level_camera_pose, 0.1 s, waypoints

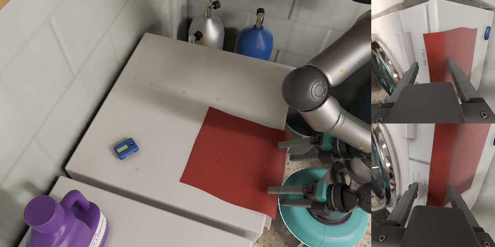R 296 836 439, -70 67 25, -63 -74 22, 60. L 246 833 302, -71 66 26, -63 -75 21, 60. Camera 1684, -1 84 54, 100 1 0
R574709360430567525437426522060 L562708325429566526437425521060

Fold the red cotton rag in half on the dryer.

R573709360430567525437426522060 L560708326429566526437425520060
